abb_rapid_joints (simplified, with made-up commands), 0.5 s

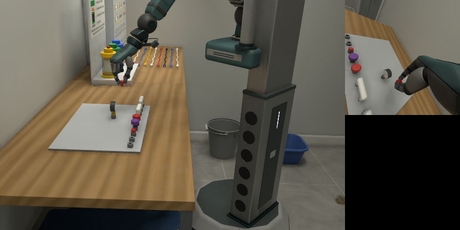R joints -75 40 102 1 0, 206 594 145, 0 1 -100, 27 96 1, 3, tips 15 34 124, 16 59 125, 7 44 63. Torso joints 727. Base. Camera -827 1379 518, 65 -67 -37, -71 -70 3
MoveAbsJ [-74.7,39.9,101.7,1.0,0.4], v10, fine, tool0;
g_MoveTo 2.9;
Set_thumb [15.3,33.7,124.1];
Set_index [15.7,59.0,125.2];
Set_middle [6.6,44.2,63.2];
Set_torso [727.4];
Set_base [0.0,0.0,0.0];

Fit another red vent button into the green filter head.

MoveAbsJ [-60.5,33.0,108.5,1.2,-0.2], v300, fine, tool0;
g_MoveTo 0.0;
Set_thumb [16.2,47.1,119.6];
Set_index [17.8,46.3,120.8];
Set_middle [6.5,44.2,63.0];
